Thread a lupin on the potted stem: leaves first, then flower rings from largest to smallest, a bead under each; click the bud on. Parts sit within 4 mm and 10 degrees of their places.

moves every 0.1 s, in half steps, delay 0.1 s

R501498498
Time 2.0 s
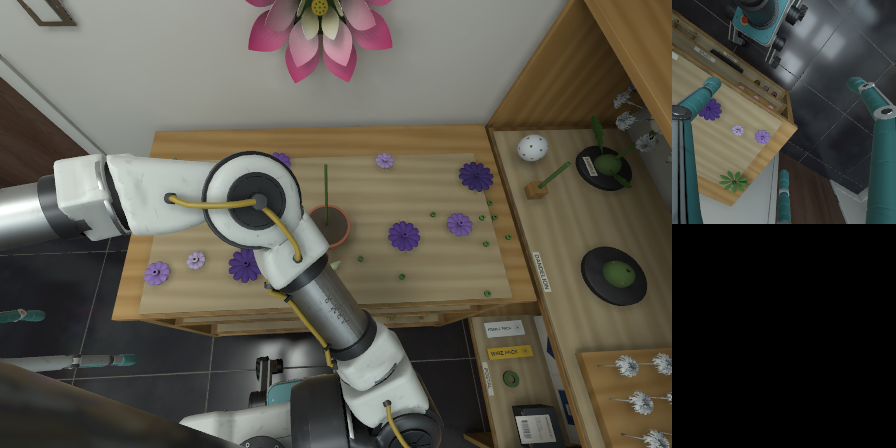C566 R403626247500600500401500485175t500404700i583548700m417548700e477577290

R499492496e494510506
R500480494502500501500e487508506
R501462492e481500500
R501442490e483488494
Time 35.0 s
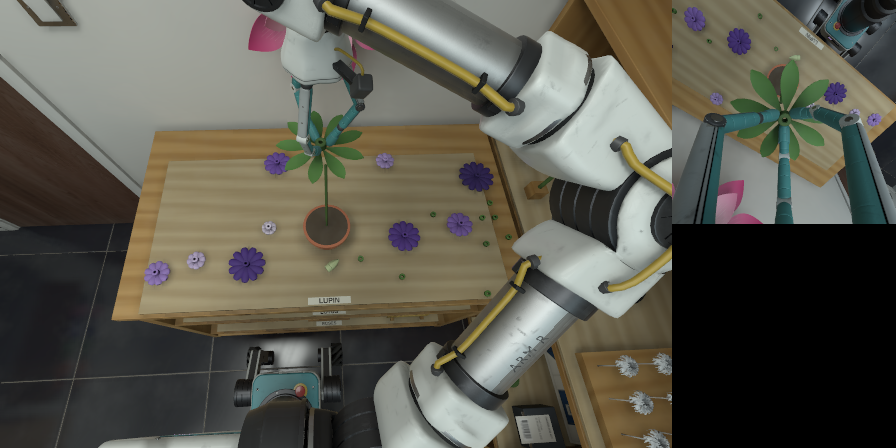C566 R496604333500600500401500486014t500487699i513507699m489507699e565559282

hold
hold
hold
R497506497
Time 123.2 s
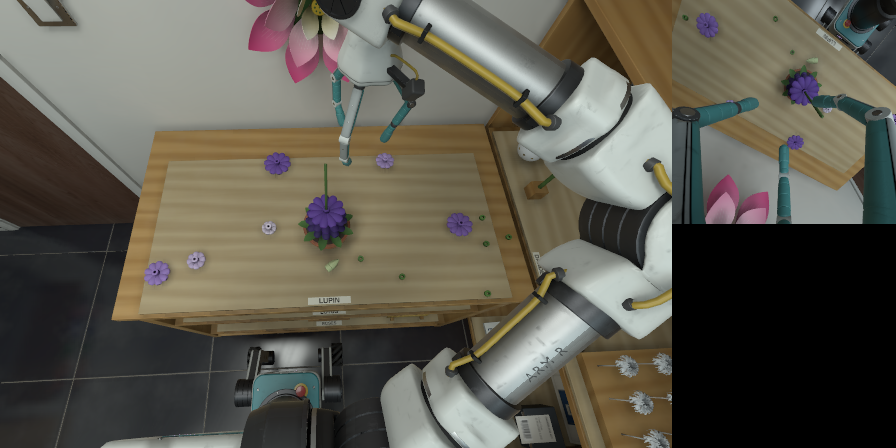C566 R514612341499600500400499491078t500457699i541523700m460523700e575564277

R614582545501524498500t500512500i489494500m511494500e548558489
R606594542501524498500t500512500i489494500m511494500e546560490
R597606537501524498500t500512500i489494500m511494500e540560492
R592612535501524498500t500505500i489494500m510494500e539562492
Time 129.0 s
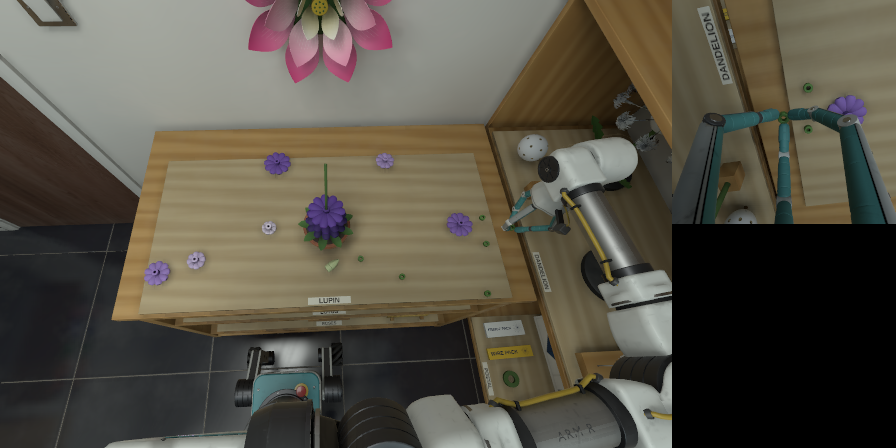C566 R618684332500600501419500559012t500486699i511506699m490506699e609612239

R397392499498476499500
R395394499497476501500
R394396500499476502500
R392398500499478502500
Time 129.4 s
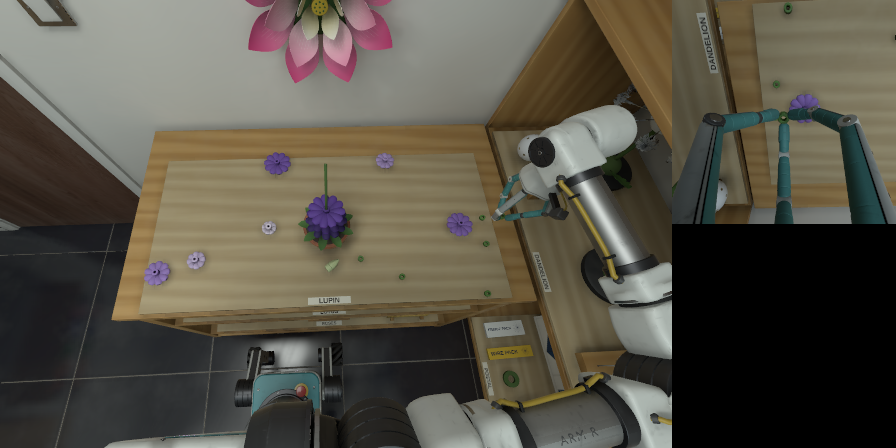C566 R600665332501600500411500546012t500486699i511506699m490506699e608608242

R388402500499478502500e486458535
R386404502500478500500i495499498e485452539
R382408500500476500500e482448542
R380412500500476500500e478448545
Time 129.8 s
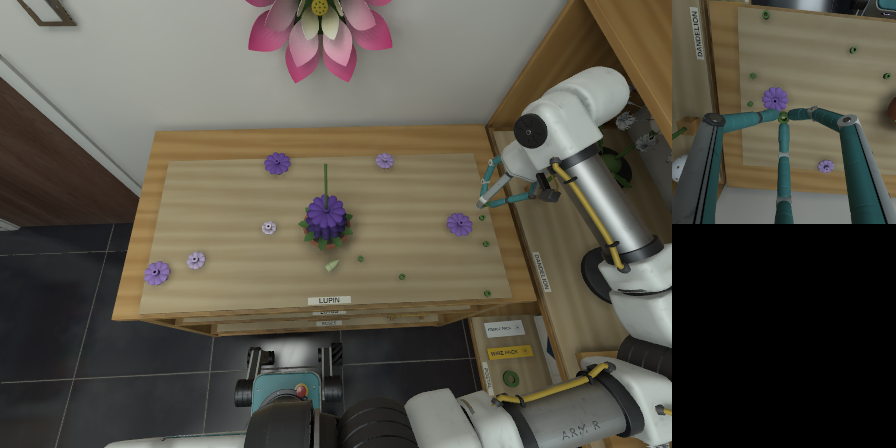C566 R584651333500600500407500537012t500486699i511506699m490506699e607603246

R378418499499476502500e475448549
R374422500499478502500i496497499e470442551
R372424499499478502500
R369428500500478500500
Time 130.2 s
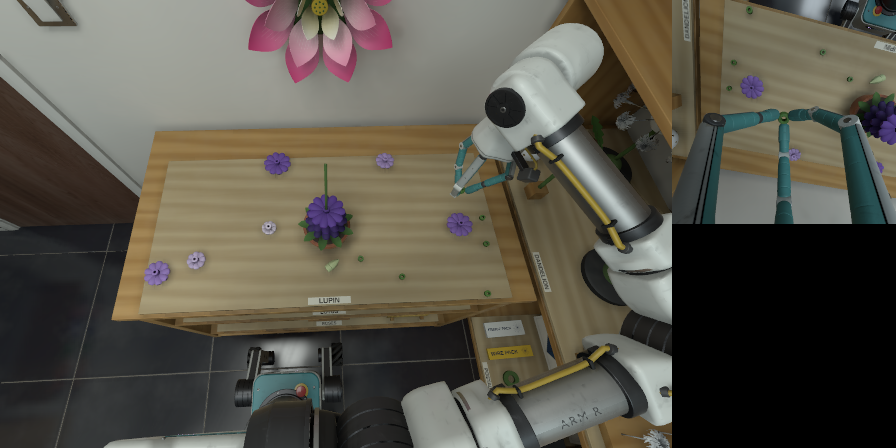C566 R562637333500600500403500522012t500487699i510507699m490506700e601591256

R369430500500476500500
R367436500500476500500
R367438502499476502500e447440556
R365442501499478502500e441438556
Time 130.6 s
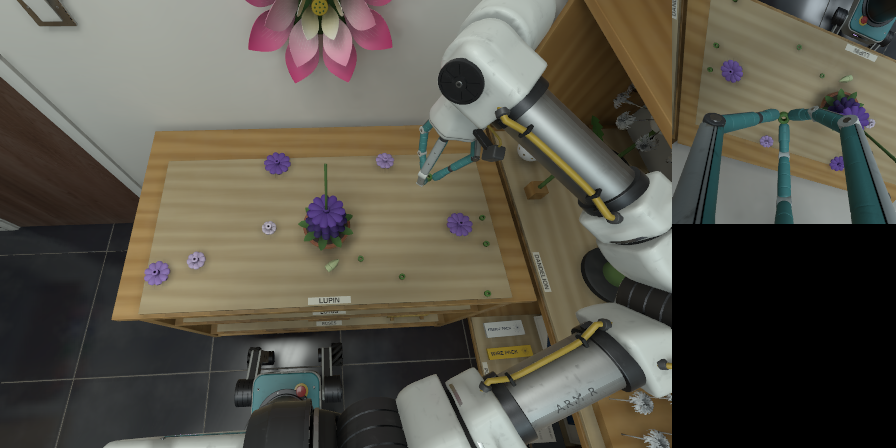C566 R542626333501600500400501510012t500487699i511507699m490506700e593581266

R363442500499478502500e435436554
R361444500499478502500e431440555
R363448500500478500500e425442555
R369452500500478500500e426450551
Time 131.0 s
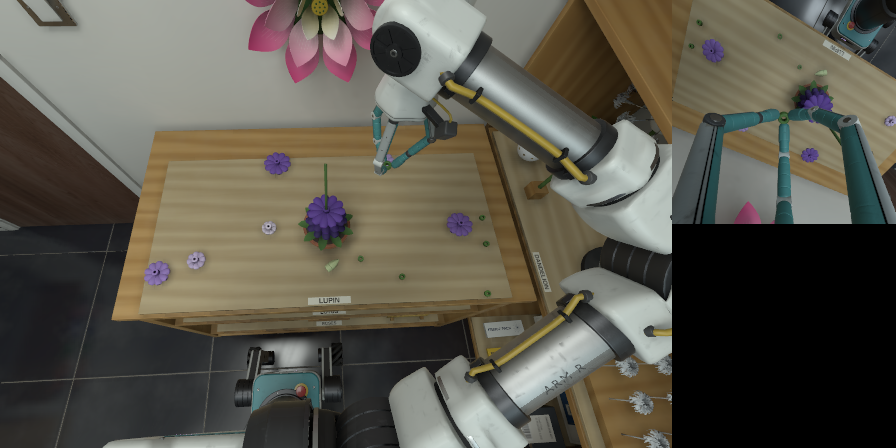C566 R520617333500600500400500497012t500487699i511507699m490506700e581570275

R378458499500480500500e428456545
R399466500499484502500t500502500m506498498e439468537
R422474499499490502500
R452484499
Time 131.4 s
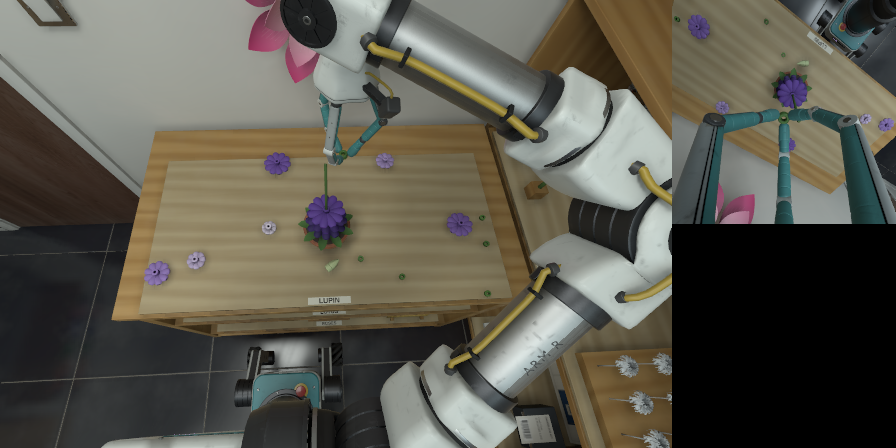C566 R503611334501600500401501487012t500487699i511507699m490506700e572564280

hold
hold
hold
hold
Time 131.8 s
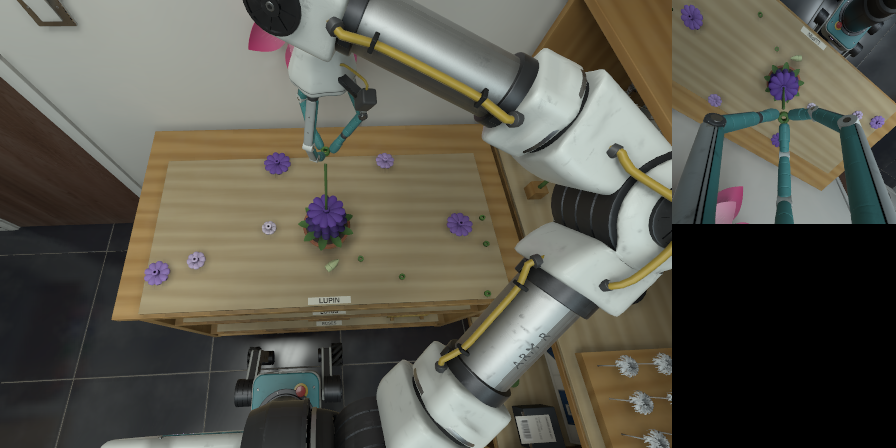C566 R497609334500600500401500485012t500486700i511507699m491506699e568562282

hold
R498514499
R495530503
R495544503
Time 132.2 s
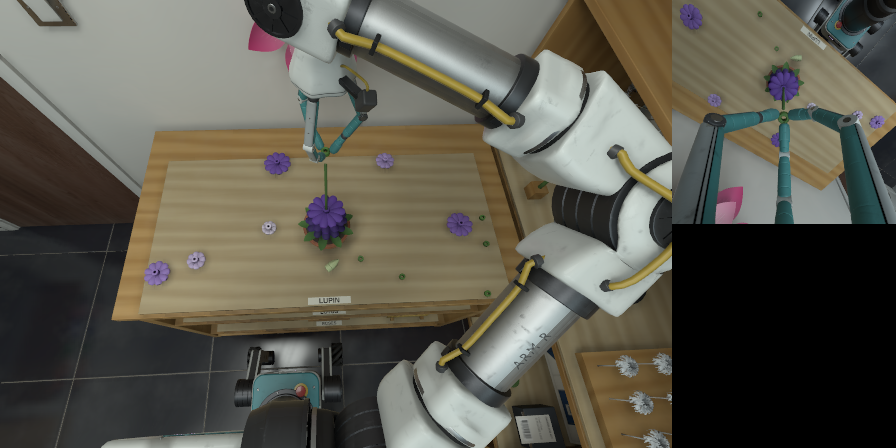C566 R497611334500600500401500485012t500486700i511507699m491506699e568563283

R495544503
R496538501
R496528499
Rt500503499m504497498
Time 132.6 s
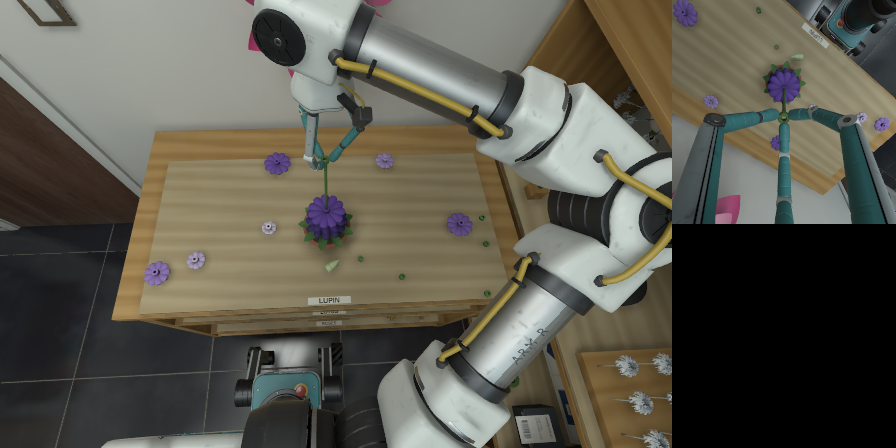C566 R496618334500600499401500485012t500486700i511507699m491506699e570566284

R497506497
hold
R499500497
hold
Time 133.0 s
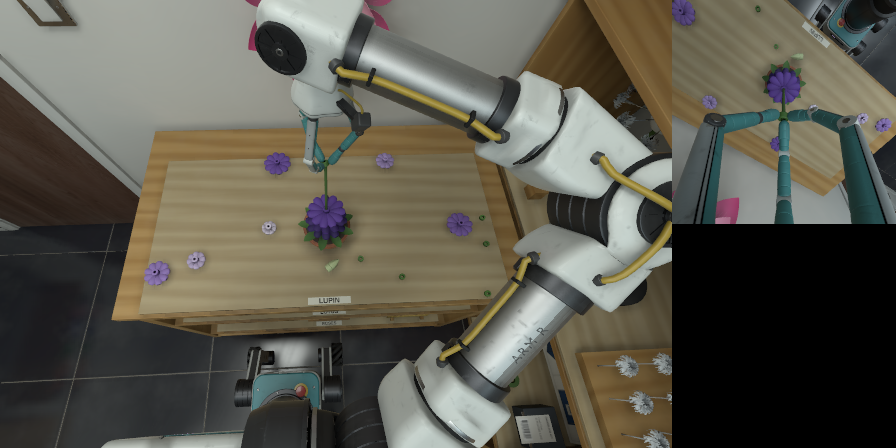C566 R496619334500600500401500485008t500487699i509507699m494504698e570566284

hold
R499500496t500503499i496496498m501500500
R500500494
Ri497496499
hold
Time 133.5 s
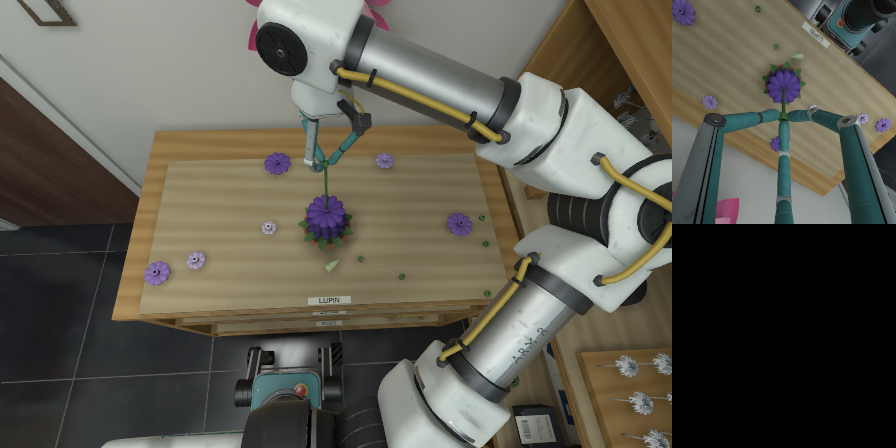C566 R496619334500600500401500485008t500487699i509507699m493504698e570566284

R499500496
hold
hold
Rt500501500i499498500m501500500
Rt500499500i500499500m500499500
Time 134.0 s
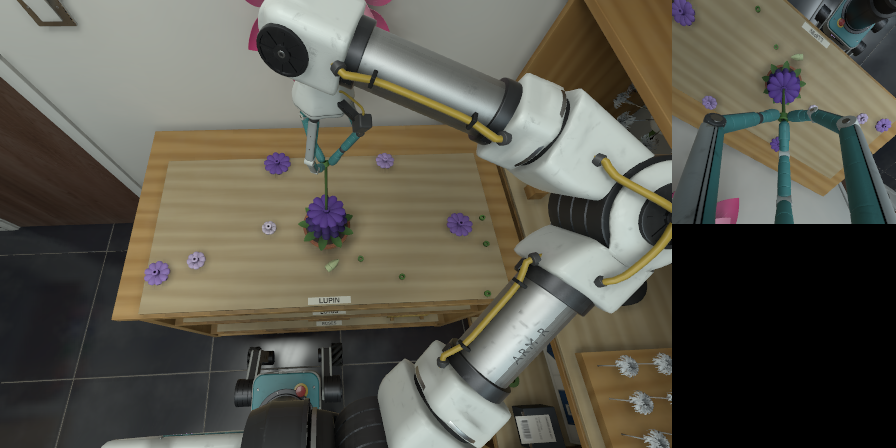C566 R497619334500600500401500485009t500487699i509507699m493504698e570566284

R499498497i501500500m499500500
Rt500498500i502501500m498501500e503498497
Rt500498500i502501500m498502500
Rt500497500i502501500m498502500
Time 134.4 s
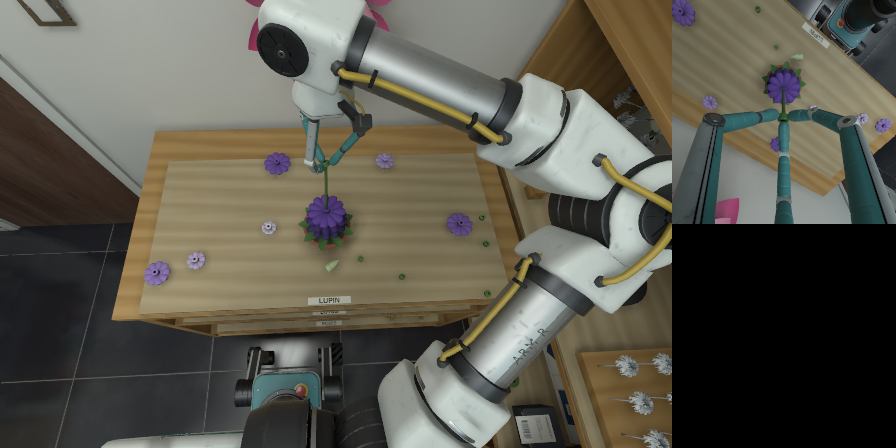C566 R497619334500600499401500485012t500485699i510508699m492505698e570566284

Rt500499500m498501500
hold
hold
Ri502500500m498501500
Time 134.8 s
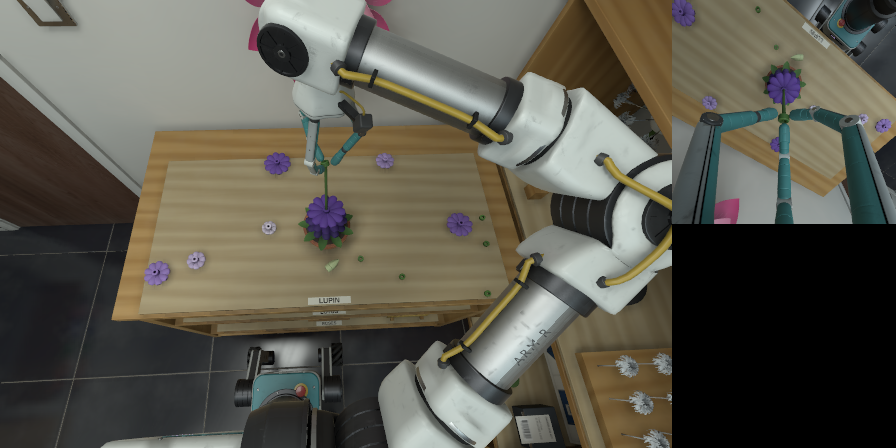C566 R497619334500600500401500485016t500484699i512509699m489506698e570566284

Rm497502501
Rt500499500i502500500
Rm498501501
Ri501500500
Rt500497500i503501500m496502500
R499500497i503501500
R499502497
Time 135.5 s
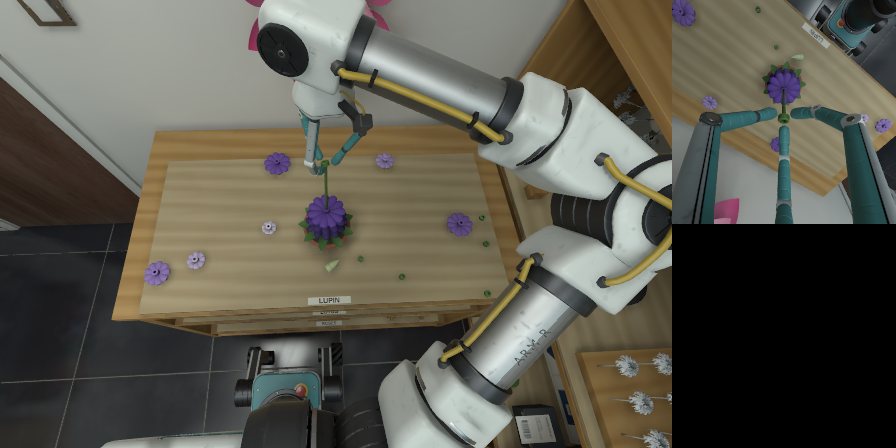C566 R497619334500600500401500485021t500482699i514509699m486508699e570566284

R499504497
R499504497
R499502496
R500500494
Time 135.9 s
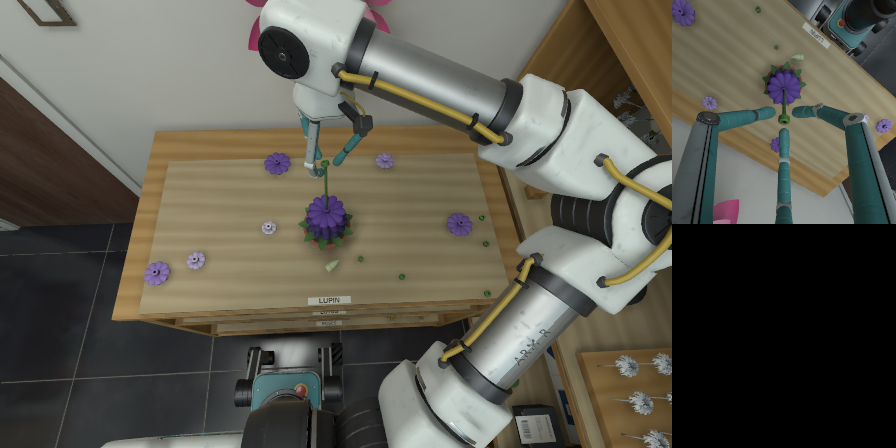C566 R497620334500600500401500485026t500480699i517510699m483510699e571566284

R501498492
R501498492
R501498492
R501498492
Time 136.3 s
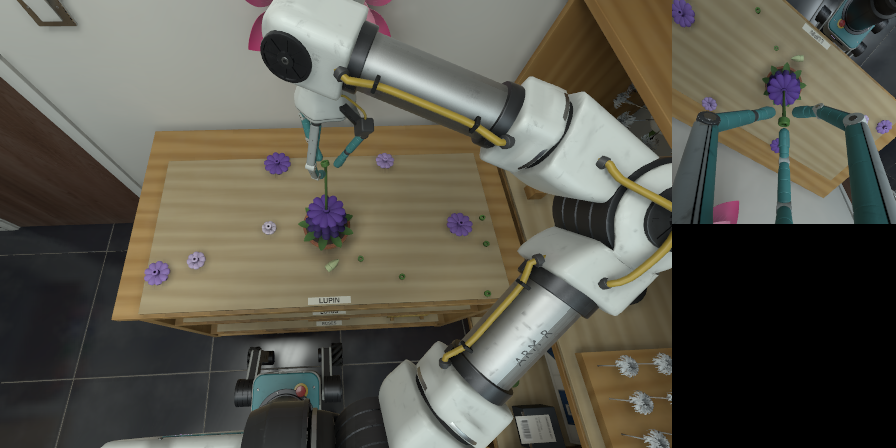C566 R497620333500600500401500485026t500480699i517510699m483510699e571566283

hold
hold
hold
R499498497
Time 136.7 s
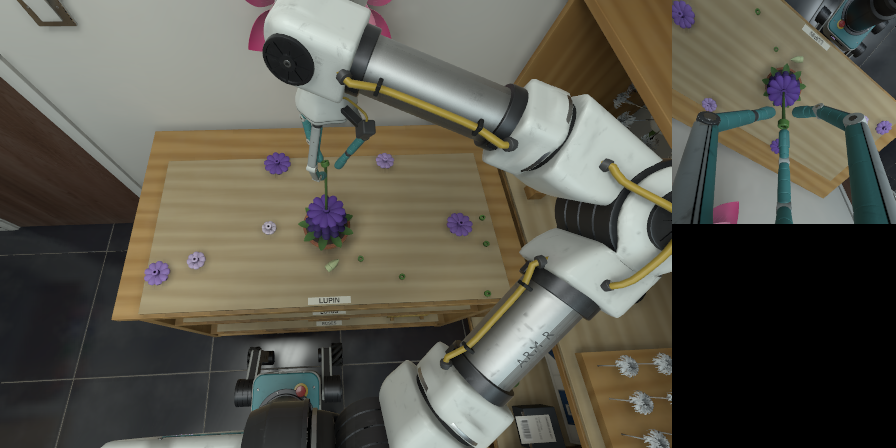C566 R498620333500600500401500485027t500480699i517510699m482510699e572566283

hold
hold
hold
R499496497m501499501
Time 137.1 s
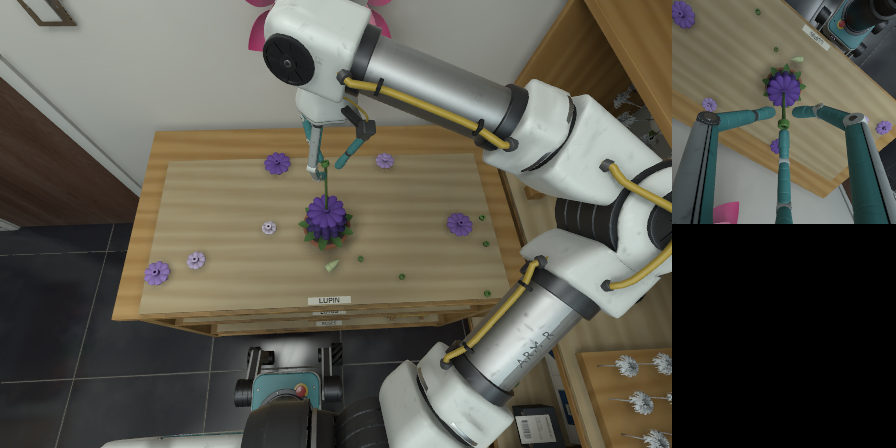C566 R498620333500600500401500485027t500480699i517510699m482510699e572566283

R499494496
hold
R500492494m502499500
R500494494
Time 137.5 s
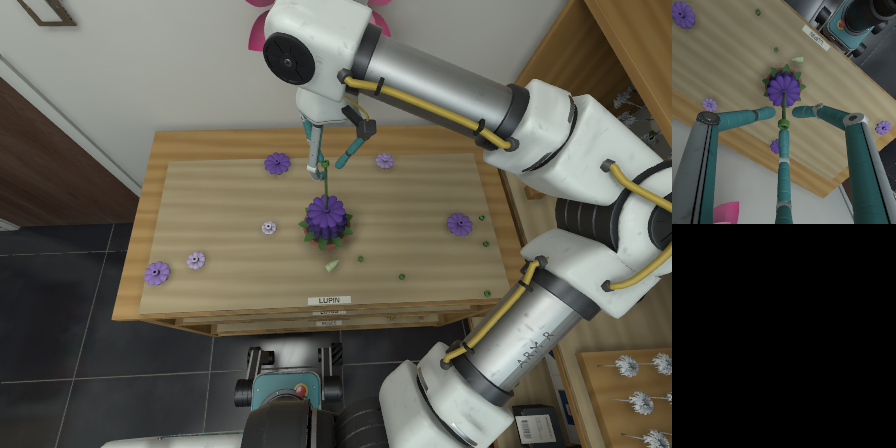C566 R498620332500600500401500485027t500480699i517510699m482511700e572566283

R500494494m503498499
Rm500500499
hold
hold
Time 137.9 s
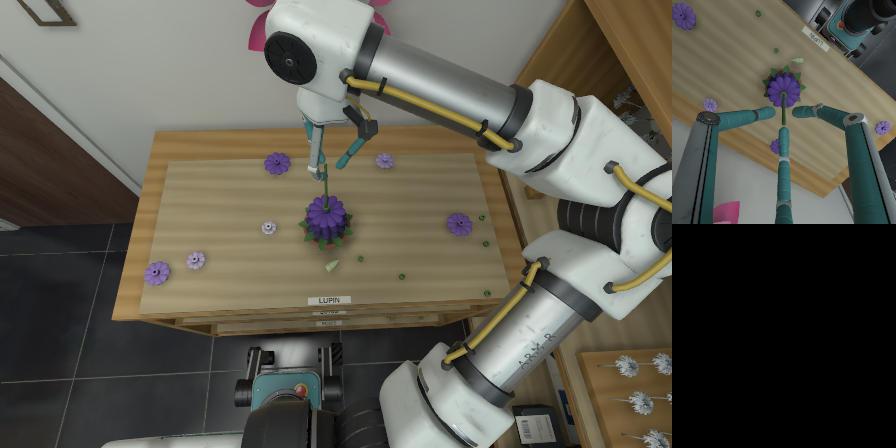C566 R498619332500600500401500485026t500480699i517510699m483510699e572566282

R499498497t500496501i504502501m496502501
Rt500478505i520511505m480511505
Rt500451505i543525505m457525505
Rt500441501i555532500m445532500
Rt500448495i547527495m453527495
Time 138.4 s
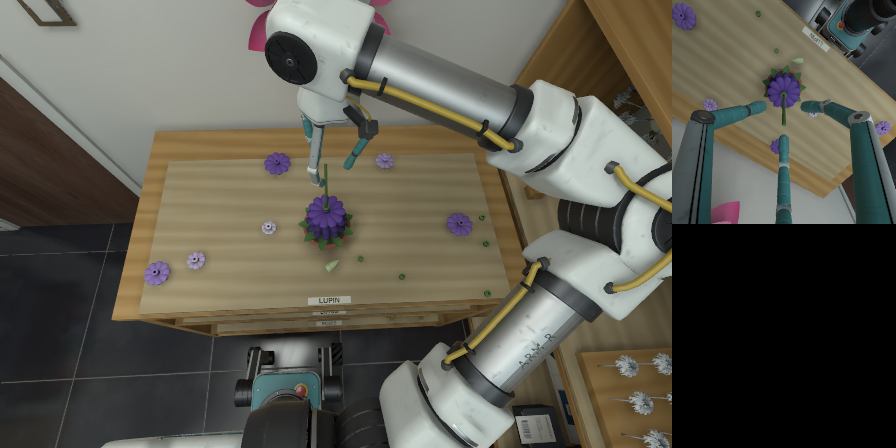C566 R498619332500600500401500485096t500444705i547527705m453527705e572566282

Rt500470494
Rt500487497
hold
hold
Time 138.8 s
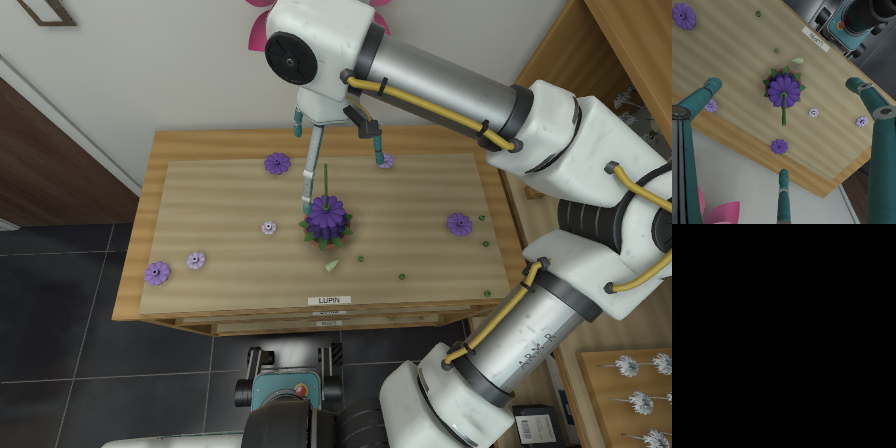C566 R498619332500600500401500485175t500403700i583548700m417548700e572566282

R497488497t500506500i495498500m505498500
R497476497t500512500i491495500m510495500
R497460497t500511500i490494500m510495500
R497448497t500511500i491494500m509495500
R497448497t500511500i491495500m509494500e490480492
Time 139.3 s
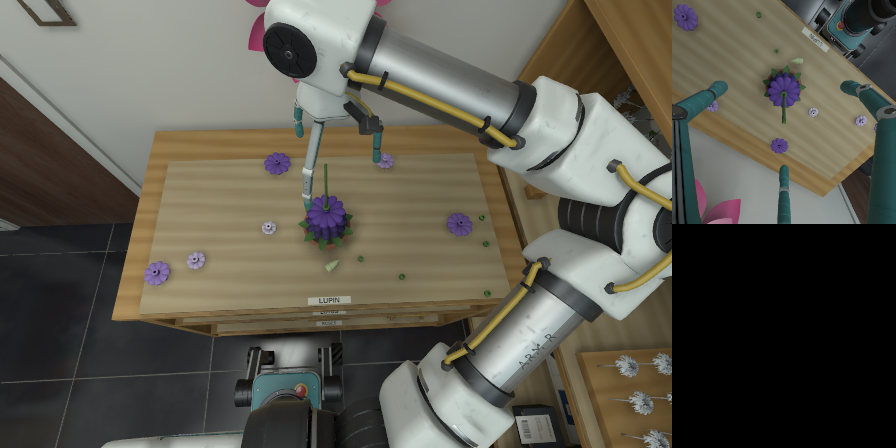C566 R498616332500600500401500485156t500415700i573542700m427543700e571565282

R499456497t500511500i491495500m509494500
R499470497t500511500i491495500m509495500
Rt500511500i491495500m509495500
Rt500511500i491495500m509495500
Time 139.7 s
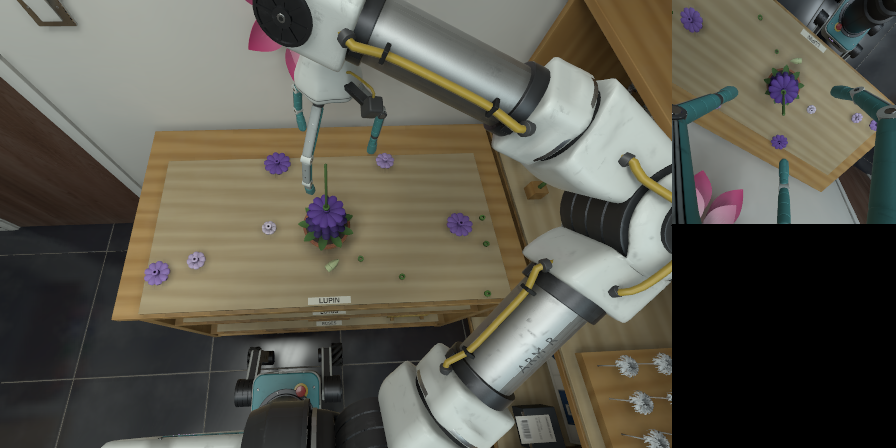C566 R498609332500600500401500485129t500430700i562536700m438536700e570562281

Rt500511500i491495500m509495500
Rt500511500i490494500m509494500
Rt500511500i490494500m510494500
Rt500511500i490494500m510494500
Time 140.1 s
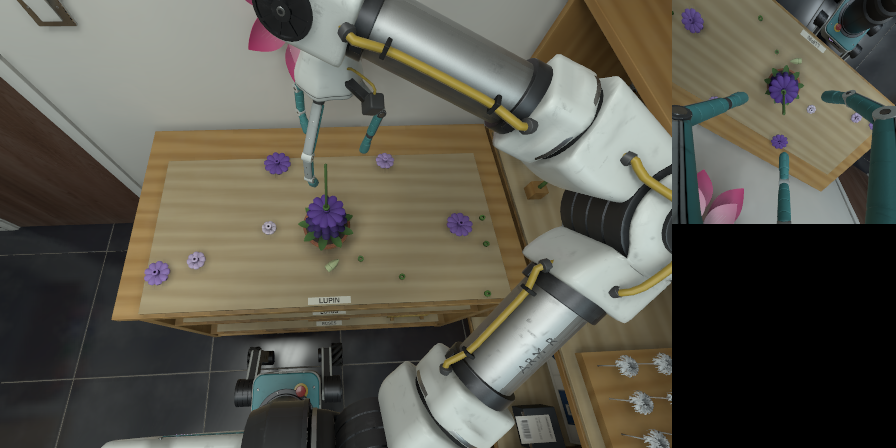C566 R499609332500600500401500485102t500444700i550529700m449529700e570562281

Rt500511500i490494500m510495500
Rt500512490i490494496m510494496
Rt500512480i490494486m510494486
Rt500512470i490494476m510494477
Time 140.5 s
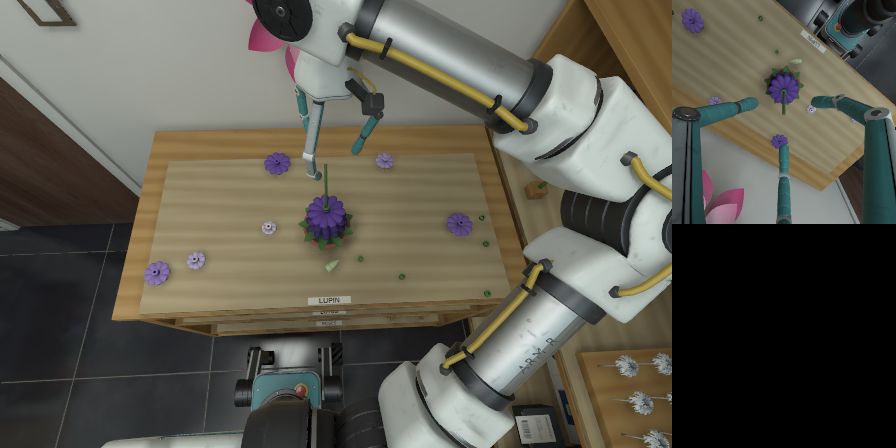C566 R499609332500600500401500485076t500457698i539522699m461523699e570562281

Rt500511478i490494473m510494473
Rt500511488i491495481m509495481
Rt500510497i491495491m509495490
Rt500506499i493496498m507496498
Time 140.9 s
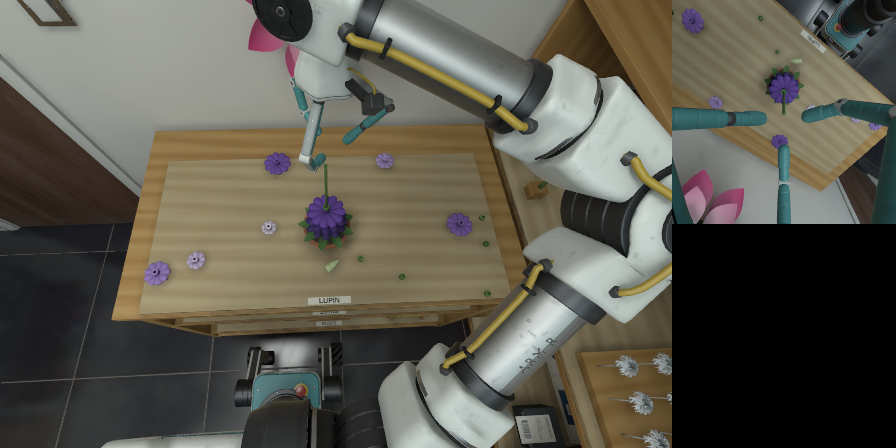C566 R499609332500600500401500485040t500475668i523513668m477513668e570562281

Rt500503500
Rt500502499i498499499m502499499
Rt500501500i499500500m501500500 B499501500
B496509501
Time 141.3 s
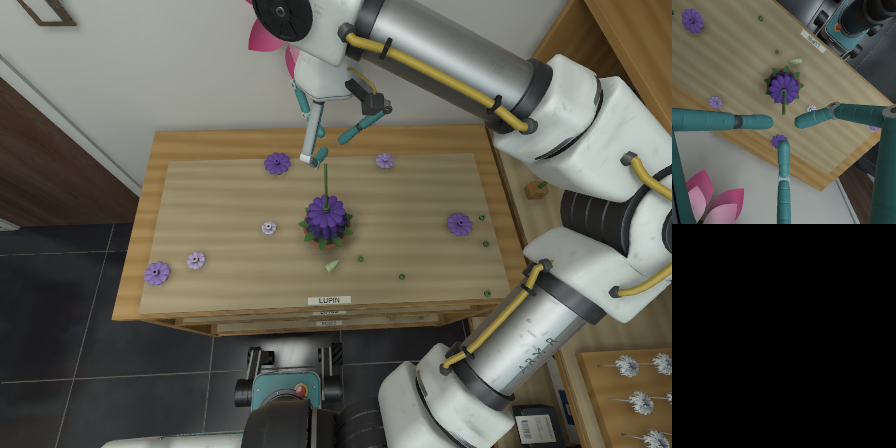C566 R499609332500600500401500485028t500480667i518510667m482510668e570562281

B491524501
B485539502
B480550503
B478555503
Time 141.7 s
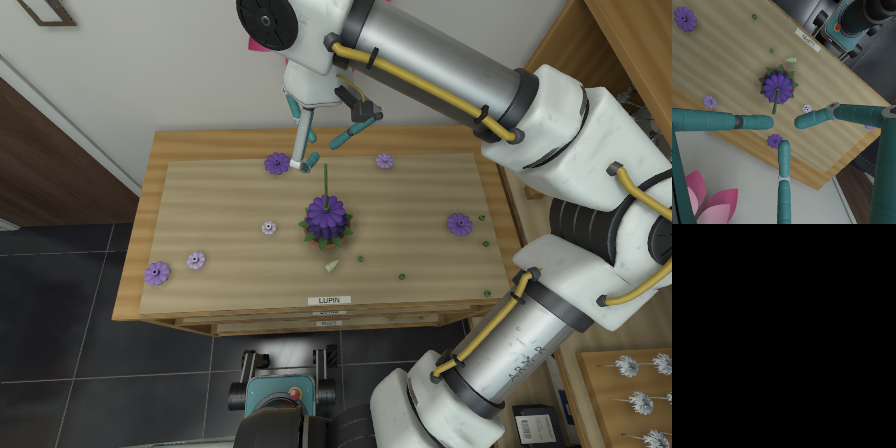C566 R489609327499600499401499485027t500480667i517510667m483510668e554561276

B479554503
B481547503
B485536502
B490522501
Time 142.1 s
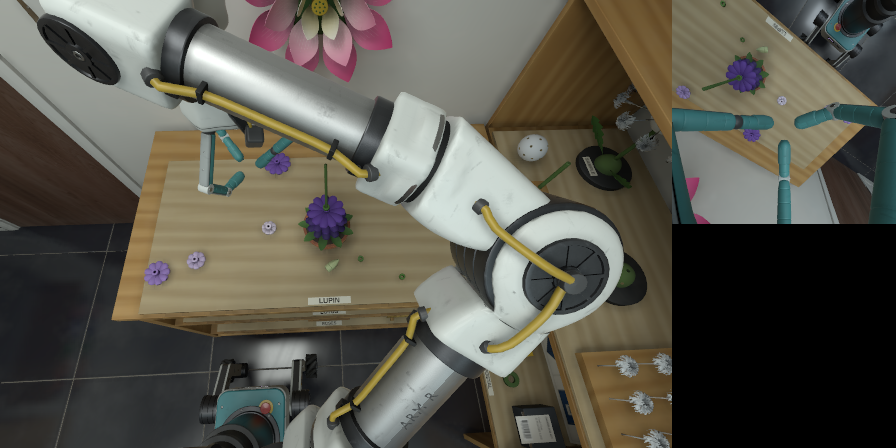C566 R462609318501600500401501484027t500480667i517510667m483510668e535562267

hold
hold
hold
hold
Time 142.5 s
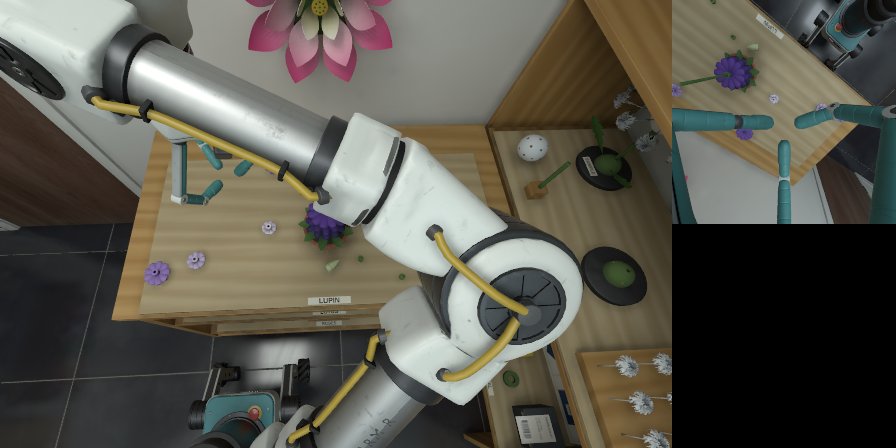C566 R461609316500600500401500484027t500480667i517510667m483510668e535563266

hold
hold
hold
hold
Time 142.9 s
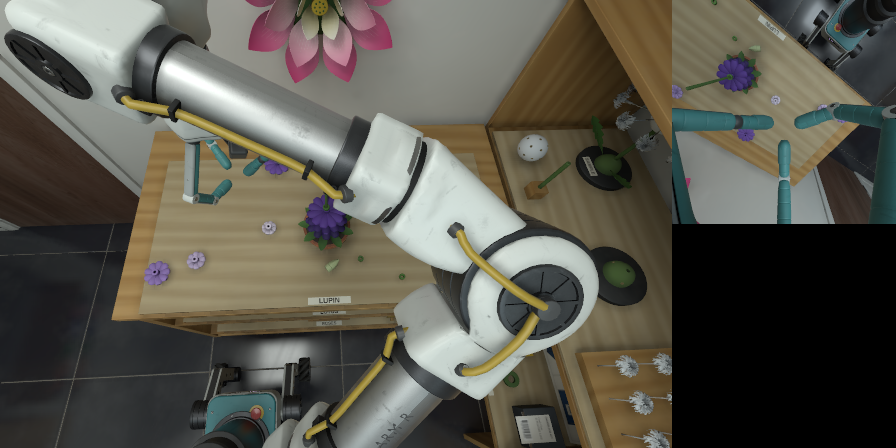C566 R462609316500600500401500484027t500480667i517510667m483510668e533562266

hold
hold
R499504516
R496514537
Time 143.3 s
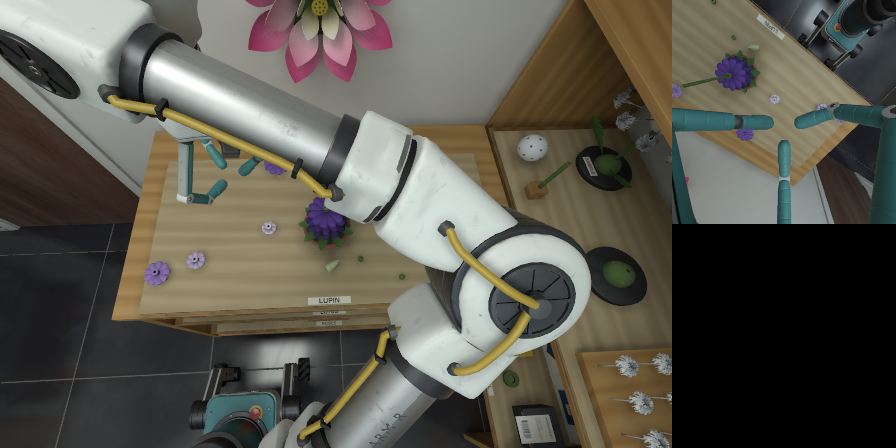C566 R461609316500600500401500484027t500480667i517510667m483510668e533562266

R494530568
R495544591e473526544
R495562608e466532552
R495574614e463538555
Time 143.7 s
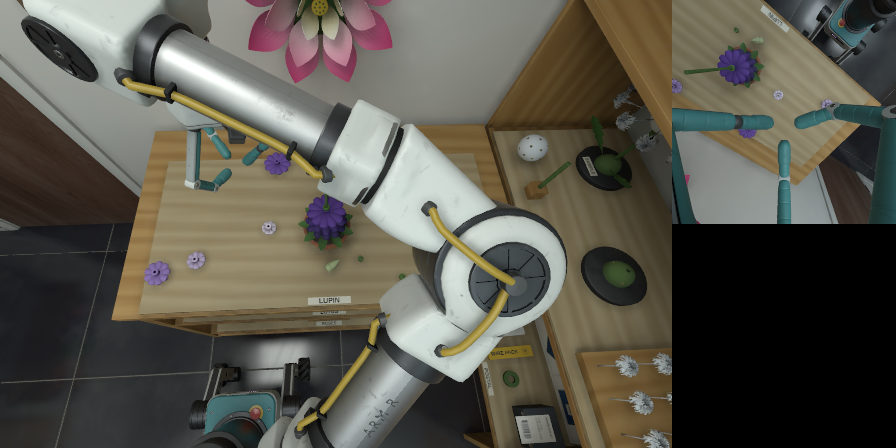C566 R461613325500600499401500484027t500480667i517510667m483510668e530564271

R495588614e462546557
R497596611e461552559
R496604606e463556555
R496608600e461556552
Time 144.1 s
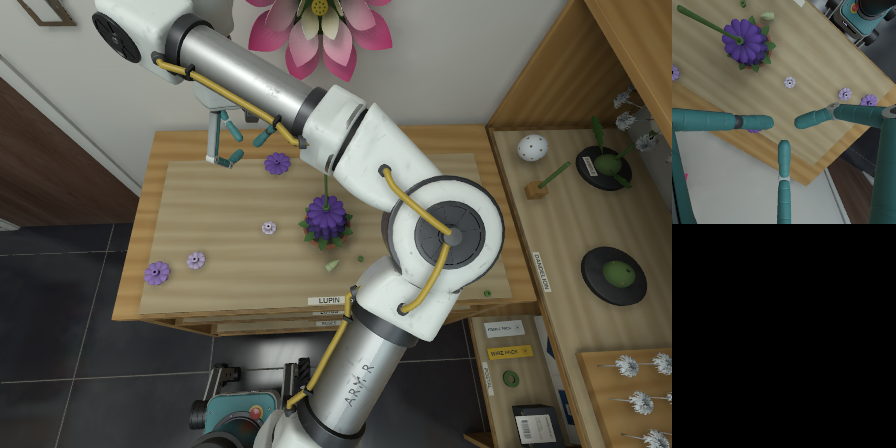C566 R460628346500600498401500484027t500480667i517510667m483510668e522573282

R495614595503502499500
R497618592
R496620587
R497622585e451570545
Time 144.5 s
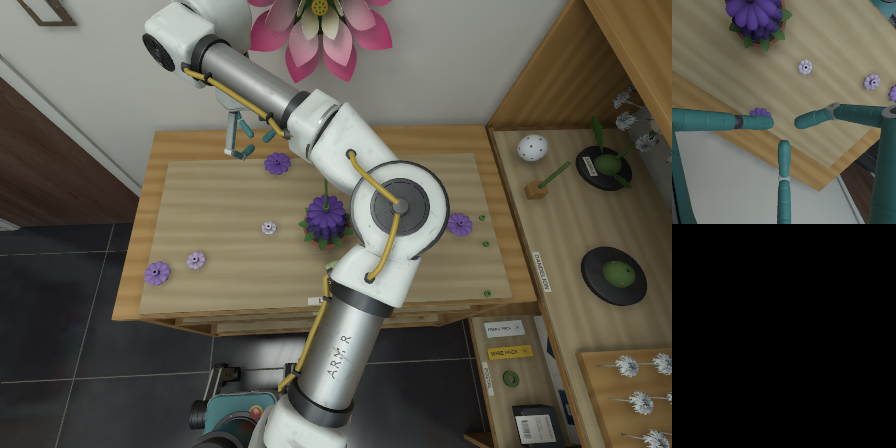C566 R459647362500600498401500485027t500480667i517510667m483510668e514582290

R496624581e446570543
R495626578e440574541
R496628575e437582538
R497628571e428586537
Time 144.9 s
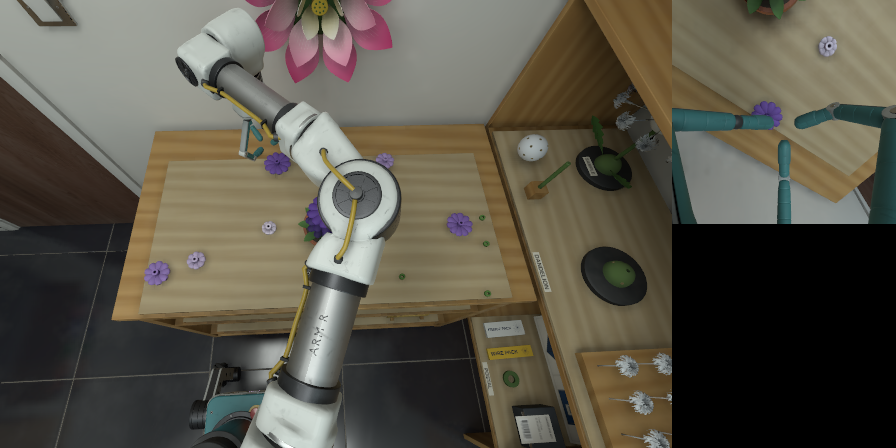C566 R459668375500600499401500485027t500480667i517510667m483510668e504594297

R497624566e422588531
R497616560e415586528
R496596549e418576519
R499572535e429562512
